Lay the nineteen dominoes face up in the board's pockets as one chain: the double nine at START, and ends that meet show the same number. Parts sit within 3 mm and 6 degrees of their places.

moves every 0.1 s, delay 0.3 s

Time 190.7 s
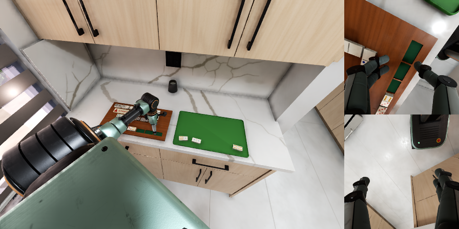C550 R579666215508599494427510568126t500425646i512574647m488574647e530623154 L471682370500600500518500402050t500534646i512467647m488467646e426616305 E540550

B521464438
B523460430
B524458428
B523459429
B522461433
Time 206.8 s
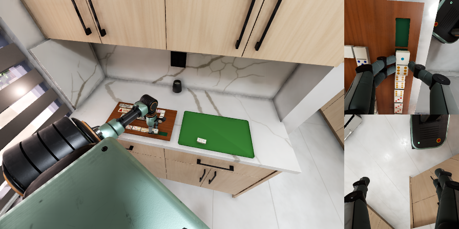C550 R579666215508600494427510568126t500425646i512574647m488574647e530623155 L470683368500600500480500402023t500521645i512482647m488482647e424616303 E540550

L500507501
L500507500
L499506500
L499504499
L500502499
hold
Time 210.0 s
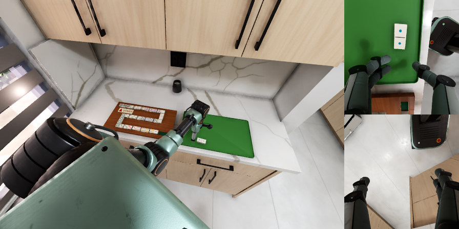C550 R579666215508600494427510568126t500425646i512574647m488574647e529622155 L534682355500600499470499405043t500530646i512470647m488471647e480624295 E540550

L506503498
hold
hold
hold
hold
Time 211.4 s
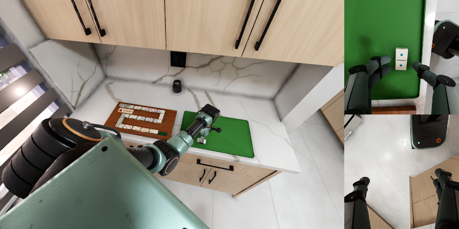C550 R579666215508600494427510568126t500425646i512574647m488574647e529622154 L544685353500600500468500405043t500530646i512470647m488471647e490620295 E540550

L500510499t500495500i500506500m500506500
L500507500t500495500i500506500m500505500
Lt500495500i500506500m500506500
Lt500495500i500506500m500506500
Lt500500499i500502499m500506500
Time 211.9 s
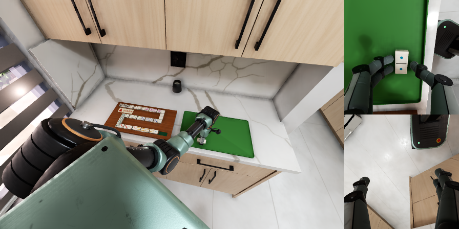C550 R579666215508600494427510568126t500425646i512574647m488574647e529622154 L544689353500600500467500405031t500525645i512477647m488476647e490619296 E540550

L499498499t500497499i500503499m500502499
L499492499t500493498i500505498m500504498
L498484499t500490497i500506498m500504498
L495480500m500505498
L490481501i500507498m500506498
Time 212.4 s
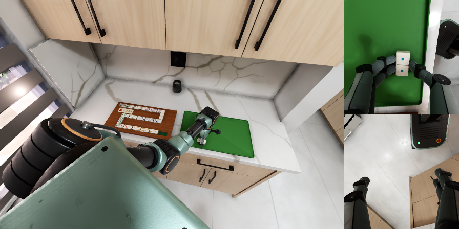C550 R579666215508600494427510568126t500425646i512574647m488574647e529622154 L544690353500600500467500405025t500523646i512481647m488482647e490619296 E540550

L481486502500499500500
L473491505500498500500
L464495507500498500500
L458497508500498500500
L453498508499497500500
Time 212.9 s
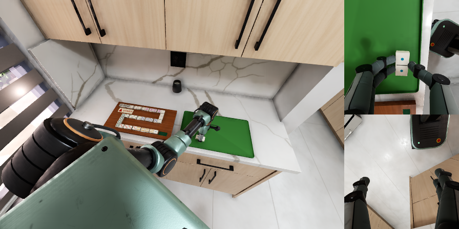C550 R579666215507600494427510568126t500425646i512574647m488574647e529622154 L540681354500600500468500405023t500521645i512481647m488481647e487621294 E540550

L452499509499497500500
L450499509500497500500
L450499509500497500500
L451501509500497500500
L452502509
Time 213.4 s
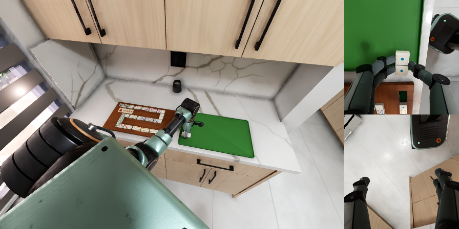C550 R579666215508600494427510568126t500425646i512574647m488574647e529622154 L518680358500600500473500404023t500521645i512481647m488481647e468626296 E540550

L459503507500498500500
L465504506500498500500
L475504504500498500500
L485503502
L493502500
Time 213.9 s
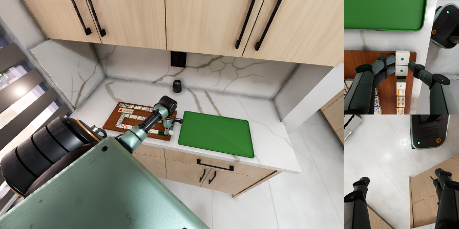C550 R579666215508600494427510568126t500425646i512574647m488574647e530622154 L492681363500600500477500403023t500521645i512481647m488481647e444624300 E540550

L498500499
hold
hold
hold
hold
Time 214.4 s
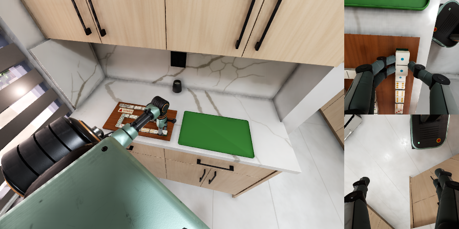C550 R579666215508600494427510568126t500425646i512574647m488574647e530623155 L484683365500600500479500402023t500521645i512481647m488481647e437622301 E540550

hold
hold
L501499498
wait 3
L499503500
L499506500500499500500
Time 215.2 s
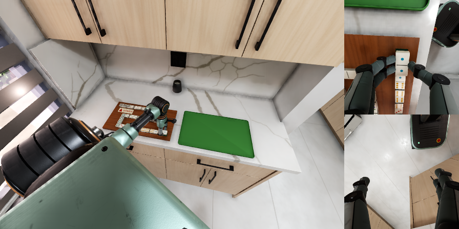C550 R579666215508600494427510568126t500425646i512574647m488574647e530623155 L484683365500600500479500402023t500521645i512481647m488481647e437622301 E540550

L500506500
L500505499
L500504499
L500503499
hold
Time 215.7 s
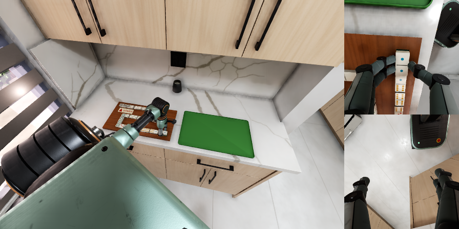C550 R579666215508600494427510568126t500425646i512574647m488574647e530623154 L484686365500600500480500402023t500521645i512481647m488481647e438623301 E540550

hold
L499499498t500494498i500505498m500505498
Lt500498500i500502500m500502500
Lt500501500i500499500m500499500
L499497499t500502500i500498500m500498500
L500490499t500503500i500496500m500496500
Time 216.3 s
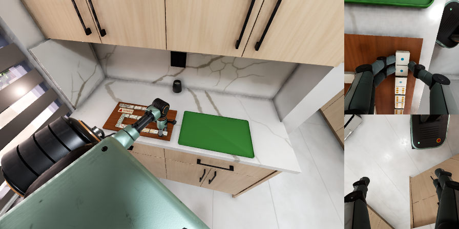C550 R579666215508600494427510568126t500425646i512574647m488574647e530623155 L484687365500600500480500402023t500521645i512481647m488481647e438623301 E540550

L500482499t500504500i500495500m500495500
L499474497t500511500i500487500m500488500
L498468494t500519500i500481500m500481500
L498463491t500525500i500475500m500475500
L497460489t500527500i500473500m500473500
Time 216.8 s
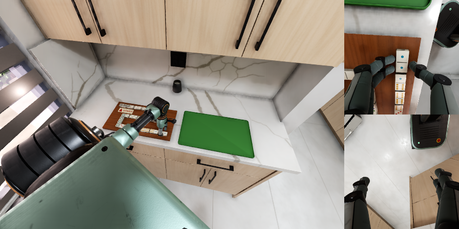C550 R579666215508600494427510568126t500425646i512574647m488574647e530623154 L484683365500600500480500402030t500525646i512478647m488478647e437622301 E540550

L496464488t500518499i500480499
L496471488i500489499m500489499
L497480490
L498488493t500501500
L500494496
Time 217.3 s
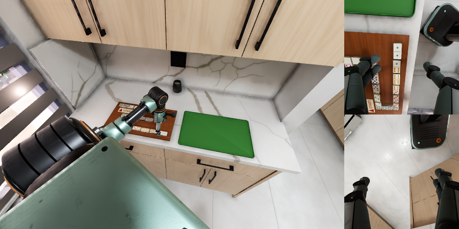C550 R579666215508600494427510568126t500425646i512574647m488574647e530623155 L483664361500600501480501402093t500556646i512446648m488446647e428617304 E540550

hold
hold
hold
hold
hold
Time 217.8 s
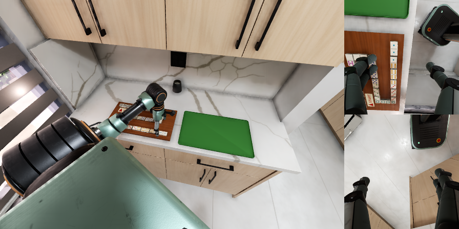C550 R579666215508600494427510568126t500425646i512574647m488574647e530623155 L482658358500600500480500402100t500559645i512443647m488442647e424615305 E540550

hold
hold
hold
hold
hold
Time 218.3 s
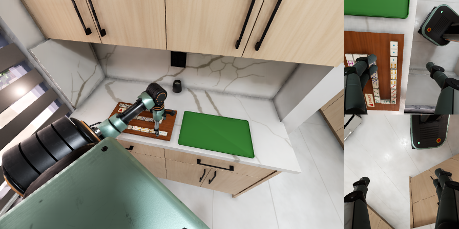C550 R579666215508600494427510568126t500425646i512574647m488574647e530623155 L482658358500600500480500402100t500559645i512443647m488442647e424615305 E540550

hold
hold
hold
hold
hold
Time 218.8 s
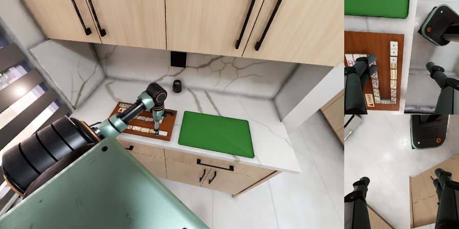C550 R579666215508600494427510568126t500425646i512574647m488574647e530623155 L482658358500600500480500402100t500559645i512443647m488442647e424615305 E540550

done
